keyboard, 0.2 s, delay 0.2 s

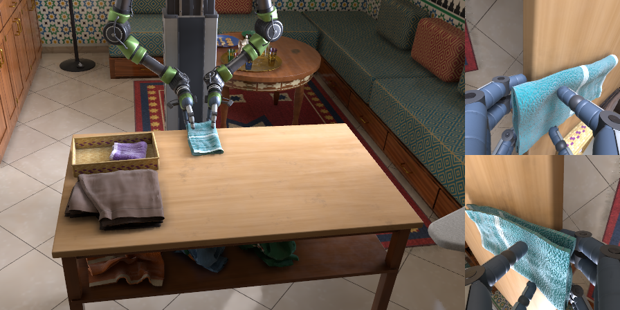R -121 1023 1902, 27 76 -59, -14 64 75, 37, tips 0 -27 145, 12 27 146, -12 27 146. L -36 1023 1918, -4 76 -65, 14 -64 -76, 37, tips 0 26 145, 12 -27 146, -12 -27 146. Base. Camera 1036, 3 52 85, 100 -5 0

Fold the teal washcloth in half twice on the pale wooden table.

R> r2 w2 x10 thumb 0 3 -1 index 0 -2 0 middle 0 -2 1 L> r2 w2 x10 thumb 0 5 3 index 0 -5 2 middle 0 -4 2
